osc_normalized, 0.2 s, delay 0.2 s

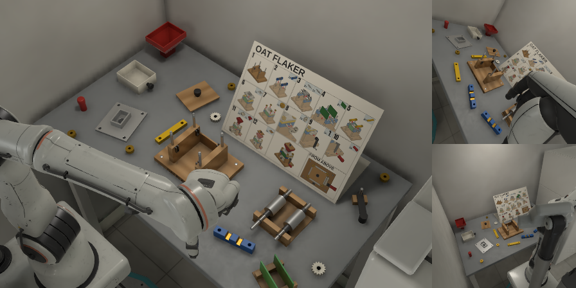R 291 -290 1100, 0 -1 -100, 86 50 -1, 90, tips 22 -9 176, 22 142 178, 9 62 105, -14 57 94, -30 56 85. Base. Camera -110 -724 2101, 45 43 -78, 67 -74 -2

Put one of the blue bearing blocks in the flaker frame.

[0.108, 0.166, -0.193, -0.004, 0.001, 0.215, -0.33, 0.000, 0.000, 0.000, 0.000, 0.000, 0.000, 0.000, 0.000, 0.000, 0.000, 0.000, 0.000, 0.000, 0.000, 0.000, 0.000, 0.000, 0.000]
